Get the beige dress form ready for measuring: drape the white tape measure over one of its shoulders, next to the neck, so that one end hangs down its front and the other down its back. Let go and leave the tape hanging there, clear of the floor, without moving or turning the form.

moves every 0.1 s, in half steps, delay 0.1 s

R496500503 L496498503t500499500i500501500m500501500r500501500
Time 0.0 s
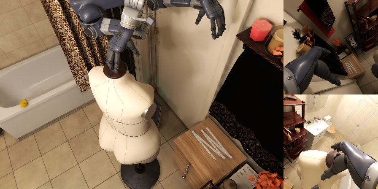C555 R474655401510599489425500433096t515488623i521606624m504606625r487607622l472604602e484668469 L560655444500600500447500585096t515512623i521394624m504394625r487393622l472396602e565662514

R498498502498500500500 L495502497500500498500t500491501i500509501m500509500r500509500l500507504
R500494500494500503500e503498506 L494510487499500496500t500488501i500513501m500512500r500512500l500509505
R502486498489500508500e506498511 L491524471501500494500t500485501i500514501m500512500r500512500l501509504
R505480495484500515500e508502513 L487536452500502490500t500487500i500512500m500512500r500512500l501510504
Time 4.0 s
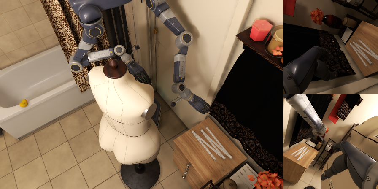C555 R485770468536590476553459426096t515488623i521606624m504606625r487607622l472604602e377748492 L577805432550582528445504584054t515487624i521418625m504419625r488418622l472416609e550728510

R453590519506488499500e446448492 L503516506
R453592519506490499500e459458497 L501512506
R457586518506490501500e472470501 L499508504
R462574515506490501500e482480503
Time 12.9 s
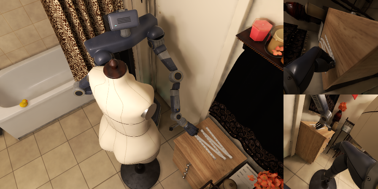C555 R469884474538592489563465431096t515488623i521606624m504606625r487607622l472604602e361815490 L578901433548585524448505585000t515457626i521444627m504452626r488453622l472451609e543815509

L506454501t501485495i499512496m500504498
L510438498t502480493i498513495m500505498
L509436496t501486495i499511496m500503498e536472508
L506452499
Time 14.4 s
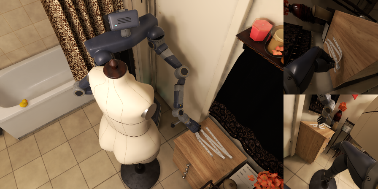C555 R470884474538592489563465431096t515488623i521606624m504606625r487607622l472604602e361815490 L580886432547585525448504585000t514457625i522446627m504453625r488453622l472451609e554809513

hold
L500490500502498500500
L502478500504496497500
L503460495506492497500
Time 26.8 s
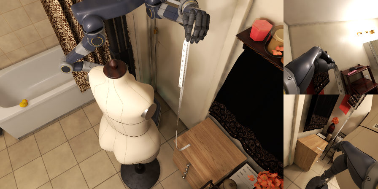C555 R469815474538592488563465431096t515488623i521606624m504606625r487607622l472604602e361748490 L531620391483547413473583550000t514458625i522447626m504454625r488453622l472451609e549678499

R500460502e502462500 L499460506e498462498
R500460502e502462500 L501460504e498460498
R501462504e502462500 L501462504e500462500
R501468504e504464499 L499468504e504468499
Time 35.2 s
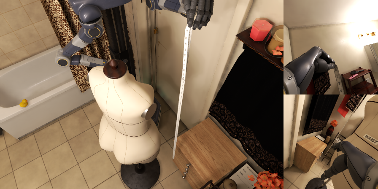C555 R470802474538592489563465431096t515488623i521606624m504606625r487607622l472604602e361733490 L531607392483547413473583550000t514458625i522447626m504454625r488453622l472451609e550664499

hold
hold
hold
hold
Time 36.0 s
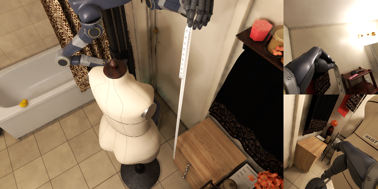C555 R470802474538592489563465431096t515488623i521606624m504606625r487607622l472604602e361733490 L531607392483547413473583550000t514458625i522447626m504454625r488453622l472451609e550664499

hold
hold
hold
hold
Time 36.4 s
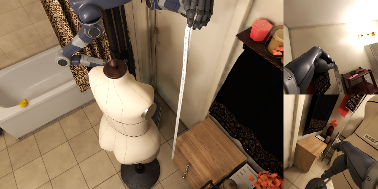C555 R470802474538592489563465431096t515488623i521606624m504606625r487607622l472604602e361733490 L531607392483547413473583550000t514458625i522447626m504454625r488453622l472451609e550664499

hold
hold
hold
hold
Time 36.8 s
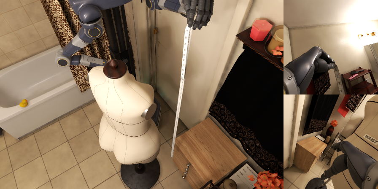C555 R470802474538592489563465431096t515488623i521606624m504606625r487607622l472604602e361733490 L531607392483547413473583550000t514458625i522447626m504454625r488453622l472451609e550664499

hold
hold
hold
hold
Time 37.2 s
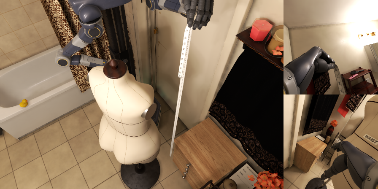C555 R470802474538592489563465431096t515488623i521606624m504606625r487607622l472604602e361733490 L531607392483547413473583550000t514458625i522447626m504454625r488453622l472451609e550664499

hold
hold
hold
hold
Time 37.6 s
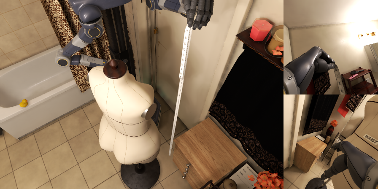C555 R470802474538592489563465431096t515488623i521606624m504606625r487607622l472604602e361733490 L531607392483547413473583550000t514458625i522447626m504454625r488453622l472451609e550664499

hold
hold
hold
hold
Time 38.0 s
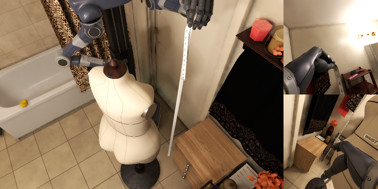C555 R470802474538592489563465431096t515488623i521606624m504606625r487607622l472604602e361733490 L531607392483547413473583550000t514458625i522447626m504454625r488453622l472451609e550664499

hold
hold
hold
hold
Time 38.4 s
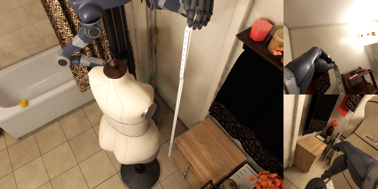C555 R470802474538592489563465431096t515488623i521606624m504606625r487607622l472604602e361733490 L531607392483547413473583550000t514458625i522447626m504454625r488453622l472451609e550664499

hold
hold
hold
hold
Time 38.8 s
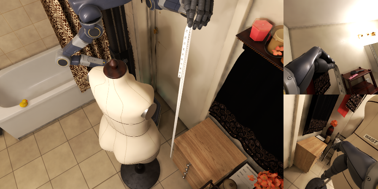C555 R470802474538592489563465431096t515488623i521606624m504606625r487607622l472604602e361733490 L531607392483547413473583550000t514458625i522447626m504454625r488453622l472451609e550664499

hold
hold
hold
L497506496501500504500
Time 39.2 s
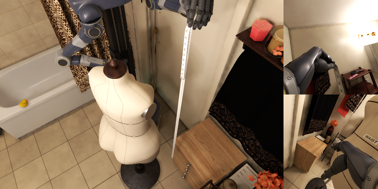C555 R470802474538592489563465431096t515488623i521606624m504606625r487607622l472604602e361733490 L531607392483547413473583550000t514458625i522447626m504454625r488453622l472451609e550664499

L494518487501502508500
L487534472500504512500
L480550459501504518500
L476564445502506524500
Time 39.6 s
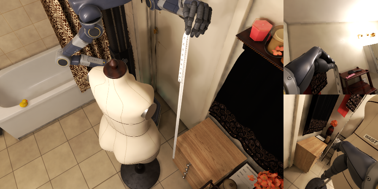C555 R470802474538592488563465431096t515488623i521606624m504606625r487607622l472604602e361733490 L529612386478546414468580551000t514458625i522447626m504454625r488453622l472451609e548666497

L471570438503506526500
L465572439503506526500
L459572444500506524500
L448568450500506522500
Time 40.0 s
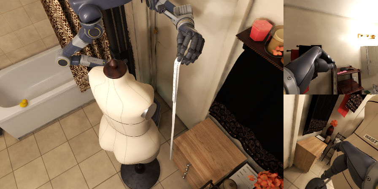C555 R470802474538592489563465431096t515488623i521606624m504606625r487607622l472604602e361733490 L521628372465542416456571554000t514459626i522447626m504454625r488453622l472451609e541674490

L437564456502506520500
L428560464503506518500
L423556469503506516500e450510485
L420552472501508514500
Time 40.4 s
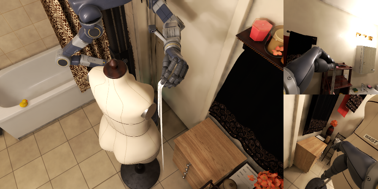C555 R470802474538592489563465431096t515488623i521606624m504606625r487607622l472604602e361733490 L506643362455537419449563558000t514459626i522448626m504454625r488453622l472451609e530680485

L419548478500510512500
L417536489500512510500
L417518501499516506500
L422498518498520502500
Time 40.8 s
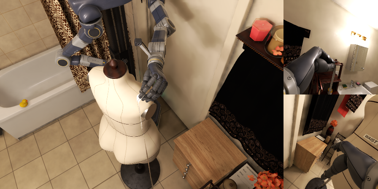C555 R469802474538592489563465431096t515488623i521606624m504606625r487607622l472604602e361733490 L487652356445533424449559563000t514459626i522448626m504454625r488453622l472451609e518682483

L430480531498522500500
L437474536498522498500
L438468538495522497500
L438468538495524495500
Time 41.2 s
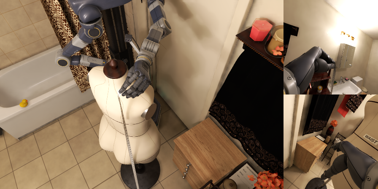C555 R470802474538592489563465431096t515488623i521606624m504606625r487607622l472604602e362733490 L471649362433532433460560569000t514459626i522448626m504454625r488453622l472451609e513682482

L440466539495524495500
L445464546497522492500
L459458552498520488500
L499452559498514478500t502484495
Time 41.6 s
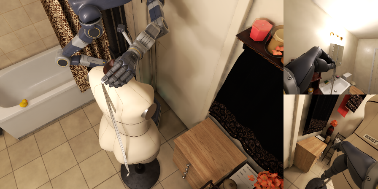C555 R469802474538592489563465431096t515488623i521606624m504606625r487607622l472604602e362733490 L457641370424535445475563573000t514459626i522448626m504454625r488453622l472451609e510680482

L534450567499508470500t502481494i498511496m500503498e560474507
L559456567500502467500t502479493i498513495m500504498
L571458564502498467500t503477492i498514495
L570460562503498469500t503475490i498515494m501505497
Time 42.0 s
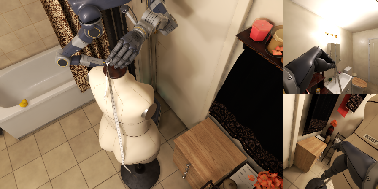C555 R470802474538592489563465431096t515488623i521606624m504606625r487607622l472604602e362733490 L465632383431551448493567574000t514458626i522447626m504454625r488453622l472451609e521675484

L561462566501500469500t504473489i498516493
L552466576499504474500i498517493
L544468588498510478500
L536472595499518484500t503476490
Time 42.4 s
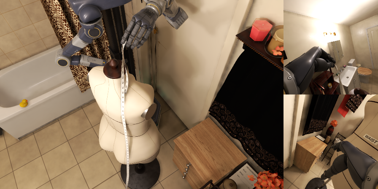C555 R469802474538592489563465431096t515488623i521606624m504606625r487607622l472604602e361733490 L479624399443564449509567574000t515455625i525447626m504453625r488453622l472451609e533669488

L528474601500522488500i494515494e545492522
L523476604498524488500e543492523
L519478604498526490500i494516494
L519482604500528490500
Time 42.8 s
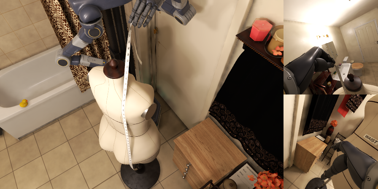C555 R470802474538592489563465431096t515488623i521606624m504606625r487607622l472604602e361733490 L485619421443570457527566570000t513454625i523447627m504453626r488453622l472451609e543668493

L519490604498528490500
L516512601499530492500
L517536592499532494500
L515556581497532496500i502518493e530564509
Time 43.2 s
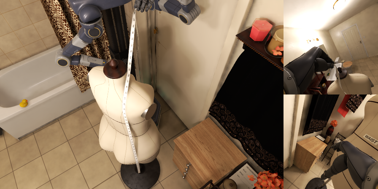C555 R470802474538592489563465431096t515488623i521606624m504606625r487607622l472604602e361733490 L488621443440573468546564561000t511456625i518446626m504451626r488453622l472451609e550670497

L513572573497532496500e523578506
L512580567497532496500e514584501
L509582563496532499500e507584505
L509584559496530499500
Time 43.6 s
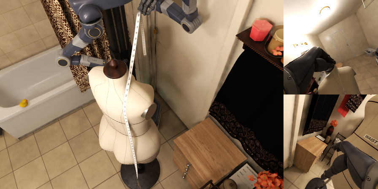C555 R470802474538592489563465431096t515488623i521606624m504606625r487607622l472604602e361733490 L491637459437575480561564547000t514456625i525450626m504454625r488453622l472451609e555686498

L508588553493528497500
L506594542489524496500
L506598531485520495500
L506602519482516493500
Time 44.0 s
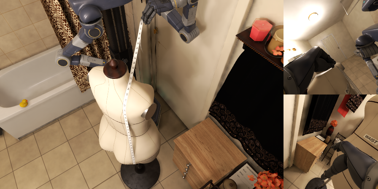C555 R470802474538592489563465431096t515488623i521606624m504606625r487607622l472604602e361733490 L493657469435575487570565529000t514456625i525450625m504454625r488453622l472451609e555707501

L504604511481512493500i494513495
L501604508479510494500e480586544
L501604506479510494500t504482493i496511496m500504498e476580549
L500602498479508496500t505480493i499514495m501507497e468574548
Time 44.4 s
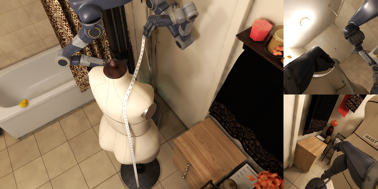C555 R470802474538592489563465431096t515488623i521606624m504606625r487607622l472604602e361733490 L494681471437576481575565512000t511455625i521448626m504451626r488453622l472451609e550727509

L498602490481506495500t505482493i499513495
L494600481483504495500t504488496i498509497m501505498
L491598471485502497500t503486495i497510496m500505497
L490596465487500496500t504483494i497512495m500506496
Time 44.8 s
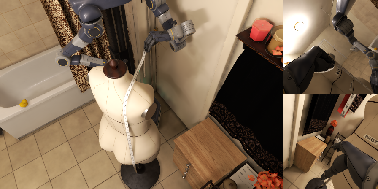C555 R470802474538592489563465431096t515488623i521606624m504606625r487607622l472604602e361733490 L493704467439574473577564500000t512455625i523448626m504451627r488453622l472451609e542743520

L491592461489496498500t504481493i497513495
L493586463489490504500t505479492i497514494m502507496
L496580464490486510500t505482493i498514495m502506497
L500570465490480514500t505484494i498512495
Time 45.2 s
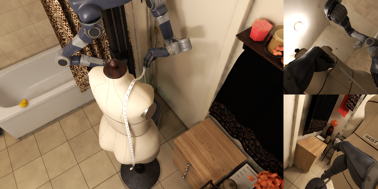C555 R470802474538592489563465431096t515488623i521606624m504606625r487607622l472604602e361733490 L491724458439570464576565499000t512455625i522447626m504451626r488453622l472451609e534752529

L504562467491476518500t504489496i498510496m500506497
L503552473491478520500
L502540479493480518500m501506497
L503528485496484511500
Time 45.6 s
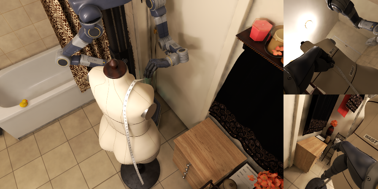C555 R470802474538592489563465431096t515488623i521606624m504606625r487607622l472604602e361733490 L491737450437559449566575506000t511455624i521447626m503451627r488453622l472451609e525758539

L503516491499492506500
L500506498499496504500
L500500502
hold
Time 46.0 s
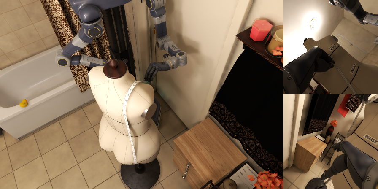C555 R470802474538592489563465431096t515488623i521606624m504606625r487607622l472604602e361733490 L492740447437555445561579509000t512455624i521447626m504450627r488453622l472451609e522759543

hold
hold
hold
hold
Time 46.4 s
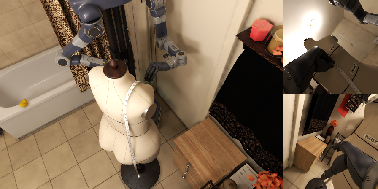C555 R470802474538592489563465431096t515488623i521606624m504606625r487607622l472604602e361733490 L492740447437555445561578508000t512455624i521447626m504450627r488453622l472451609e522759543

hold
hold
hold
hold
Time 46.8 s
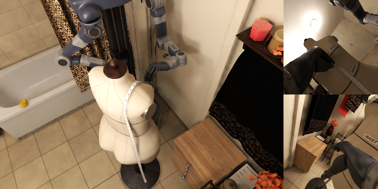C555 R470802474538592489563465431096t515488623i521606624m504606625r487607622l472604602e361733490 L492740447437555445561578508000t512455624i521447626m504450627r488453622l472451609e522759543

hold
hold
hold
hold
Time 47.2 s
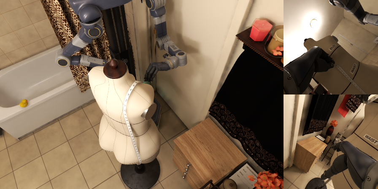C555 R470802474538592489563465431096t515488623i521606624m504606625r487607622l472604602e361733490 L492740447437555445561578508000t512455624i521447626m504450627r488453622l472451609e522759543

hold
hold
hold
hold
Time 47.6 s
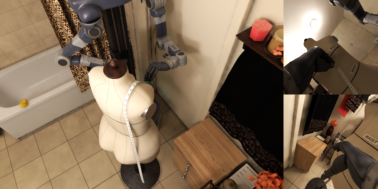C555 R470802474538592489563465431096t515488623i521606624m504606625r487607622l472604602e361733490 L492740447437555445561578508000t512455625i521447626m504450627r488453622l472451609e522759543

hold
hold
hold
hold
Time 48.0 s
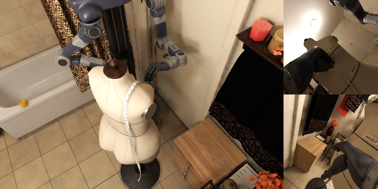C555 R470802474538592489563465431096t515488623i521606624m504606625r487607622l472604602e361733490 L492740447437555445561578508000t512456625i521447626m504450627r488453622l472451609e522759543

hold
hold
hold
hold
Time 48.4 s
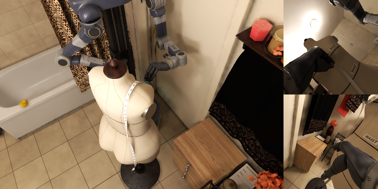C555 R470802474538592489563465431096t515488623i521606624m504606625r487607622l472604602e361733490 L492740447437555445561578508000t512456625i521447626m504450627r488453622l472451609e522759543

hold
hold
hold
hold
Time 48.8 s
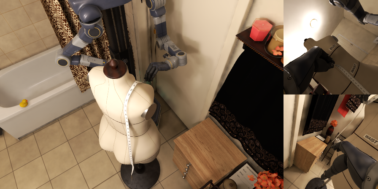C555 R470802474538592489563465431096t515488623i521606624m504606625r487607622l472604602e361733490 L492740447437555445561578508000t512456625i521447626m504450627r488453622l472451609e522759543

hold
hold
Lt504487496
hold
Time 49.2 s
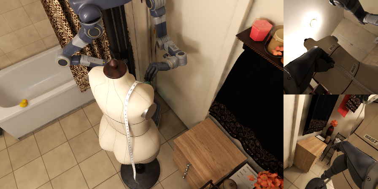C555 R470802474538592489563465431096t515488623i521606624m504606625r487607622l472604602e361733490 L492740447437555445561578508000t512456625i521447626m504450627r488453622l472451609e522759543

hold
hold
hold
hold
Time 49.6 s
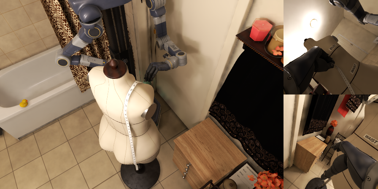C555 R470802474538592489563465431096t515488623i521606624m504606625r487607622l472604602e361733490 L492740447437555445561578508000t512456625i521447626m504450627r488453622l472451609e522759543

hold
hold
hold
hold
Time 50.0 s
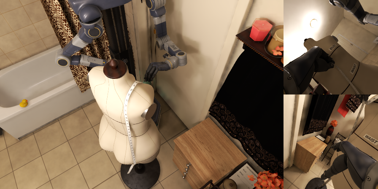C555 R470802474538592489563465431096t515488623i521606624m504606625r487607622l472604602e361733490 L492740447437555445561578508000t512456625i521447626m504450627r488453622l472451609e522759543

hold
hold
Lt504492498i500506498m500501498r499496501l499497501
Lt503514502i501487502m499481503r498481503l496483503
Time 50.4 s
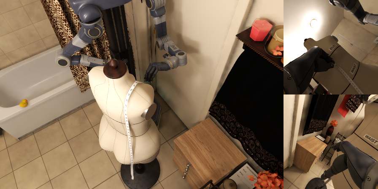C555 R470802474538592489563465431096t515488623i521606624m504606625r487607622l472604602e361733490 L492740447437555445561578508000t512456625i521447626m504450627r488453622l472451609e522759543

Lt502536502i500468502m499462501r497459501l497464501
Lt501542500i499465500m499463499r500461499l501461497
Lt501532498i499470497m501478497r501476498l503475495
Lt501517497m502487497r503488498l502489497
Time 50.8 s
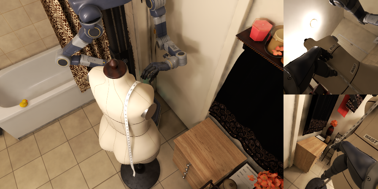C555 R470802474538592489563465431096t515488623i521606624m504606625r487607622l472604602e361733490 L492740447437555445561578508061t514491627i521415628m502413627r485413623l470412610e522759543

Lr502493498l502493497
Lr501495499
hold
Lt500501500
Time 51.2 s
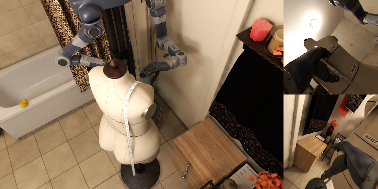C555 R470802474538592489563465431096t515488623i521606624m504606625r487607622l472604602e361733490 L492740447437555445561578508083t515502624i521404625m504404625r488404622l472404606e522759543

L503500504502500500500
L508502509504502497500
L519502515506502497500
L531504523509502494500
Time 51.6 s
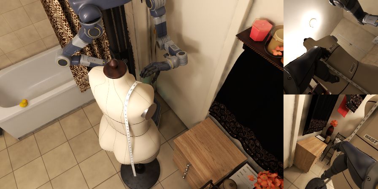C555 R470802474538592489563465431096t515488623i521606624m504606625r487607622l472604602e361733490 L493741448438557446562578510084t515502624i521404625m504404625r488403622l472403606e522759543

L543508533515504491500
L556512541518506489500
L561514546520508488500
L561514544522506488500
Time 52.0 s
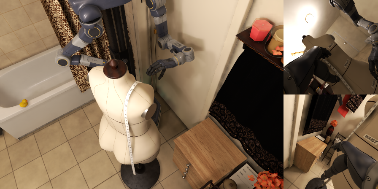C555 R470802474538592489563465431096t515488623i521606624m504606625r487607622l472604602e361733490 L504743456440567455568572516084t515502624i521404625m504404625r488403622l472403606e524759543

L549510536519504491500
L533506525511504494500
L517502513506504497500
L505500507
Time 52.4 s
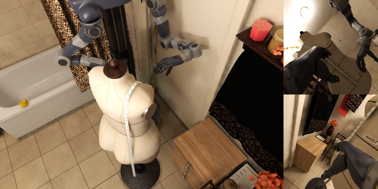C555 R470802474538592489563465431096t515488623i521606624m504606625r487607622l472604602e361733490 L513746463443575465573565522084t515502624i521404625m504404625r488403622l472403606e528758542

L499500504
hold
hold
hold
